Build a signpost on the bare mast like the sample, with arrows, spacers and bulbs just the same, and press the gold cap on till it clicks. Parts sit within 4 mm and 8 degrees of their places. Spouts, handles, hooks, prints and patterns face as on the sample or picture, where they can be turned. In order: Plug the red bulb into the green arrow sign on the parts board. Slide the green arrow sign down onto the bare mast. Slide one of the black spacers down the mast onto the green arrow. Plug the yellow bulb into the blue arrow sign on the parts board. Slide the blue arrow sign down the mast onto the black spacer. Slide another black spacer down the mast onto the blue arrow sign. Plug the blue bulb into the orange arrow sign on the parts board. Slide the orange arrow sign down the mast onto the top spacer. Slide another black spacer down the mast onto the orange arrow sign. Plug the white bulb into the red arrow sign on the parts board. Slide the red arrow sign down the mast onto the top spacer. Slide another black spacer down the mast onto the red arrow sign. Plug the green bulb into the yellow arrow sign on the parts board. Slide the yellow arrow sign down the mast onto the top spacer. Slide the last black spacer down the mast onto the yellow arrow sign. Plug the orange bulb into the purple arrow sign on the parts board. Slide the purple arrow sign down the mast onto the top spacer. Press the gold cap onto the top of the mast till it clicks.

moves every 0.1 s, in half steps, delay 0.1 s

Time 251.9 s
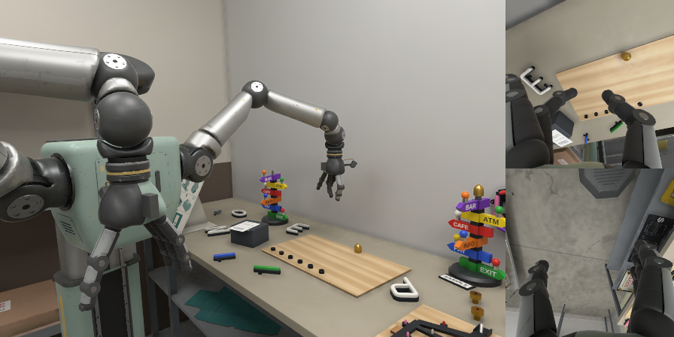C508 R452559369499600500563501577126t500425645i523574647m500574647r477574647e380476353 L575578563498600500517500402038t500528644i523400631m500473646r477397629e500477555

L536582423500530498500
L534584431500532498500
L532584441500532498500
L527578453498530498500
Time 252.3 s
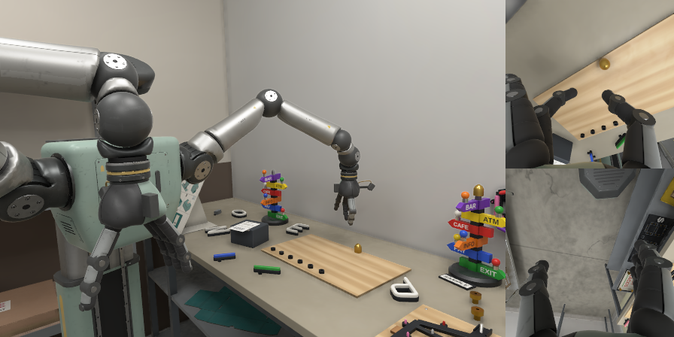C508 R452559369499600500563501577126t500425645i523574647m500574647r477574647e379476353 L584597547499600501494501400038t500528644i523400631m500473646r477397629e512486548

L519568465498526498500
L513544480500518498500
L506524490500512498500
L502510494
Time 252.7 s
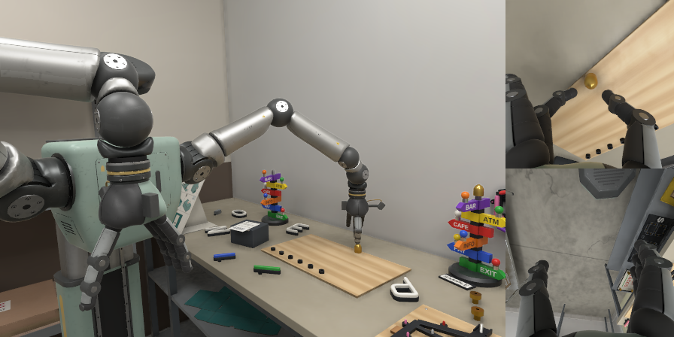C508 R452559369499600500563501577126t500425645i523574647m500574647r477574647e379476353 L588610540499600501478501403038t500528644i523400631m500473646r477397629e520494542

L500506496500502498500
L500502498500502500500
L498498500
hold
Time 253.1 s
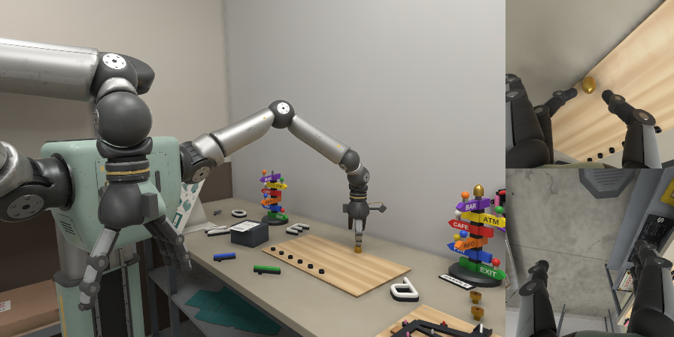C508 R452559369499600500563500577126t500425645i523574647m500574647r477574647e379476353 L589612540500600500475500403038t500528644i523400631m500473646r477397629e521496541

hold
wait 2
L498506502
L498516502500500498500e506518506
L498522502
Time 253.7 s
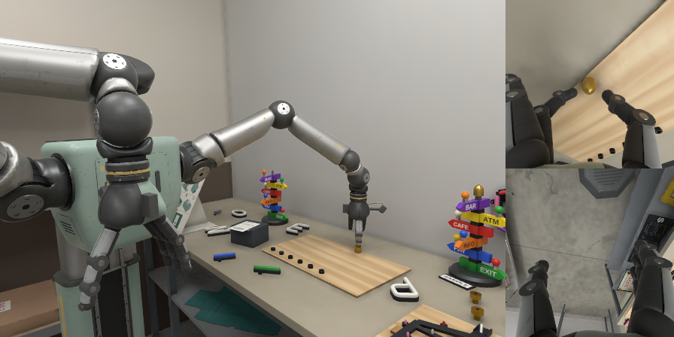C508 R452559369499600500563500577126t500425645i523574647m500574647r477574647e379476353 L589613540500600501475500403038t500528644i523400631m500473646r477397629e521496541

L498522502
L496518502
L496516500
hold
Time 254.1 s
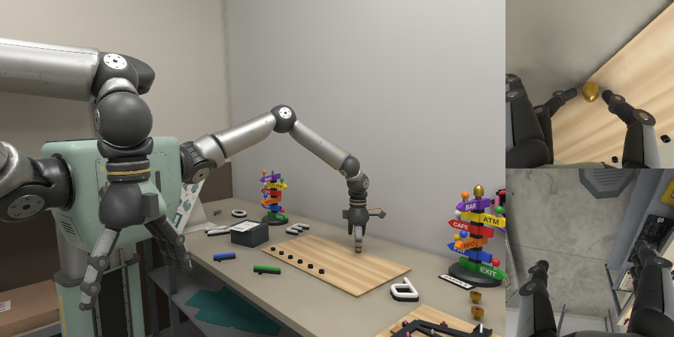C508 R452559369499600500563501577126t500425645i523574647m500574647r477574647e379476353 L589618540500600500475500403038t500528644i523400631m500473646r477397629e522500542

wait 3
Li500498498m500501500
Lt500496500m500504500
hold
Lm500504500
